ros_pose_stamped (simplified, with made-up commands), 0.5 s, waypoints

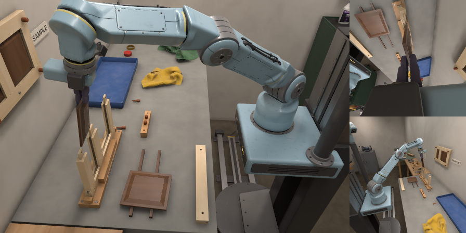R 653 313 357, 16 -8 -98, 99 0 16, 4. Base. Camera 408 843 745, 3 -77 -63, -100 -6 2
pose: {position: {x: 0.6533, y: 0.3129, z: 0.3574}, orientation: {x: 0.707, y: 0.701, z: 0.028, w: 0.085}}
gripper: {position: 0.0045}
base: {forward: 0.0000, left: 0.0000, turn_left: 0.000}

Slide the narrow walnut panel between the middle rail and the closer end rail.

pose: {position: {x: 0.6596, y: 0.3093, z: 0.3494}, orientation: {x: 0.707, y: 0.705, z: 0.032, w: 0.051}}
gripper: {position: 0.0000}
base: {forward: 0.0000, left: 0.0003, turn_left: 0.000}
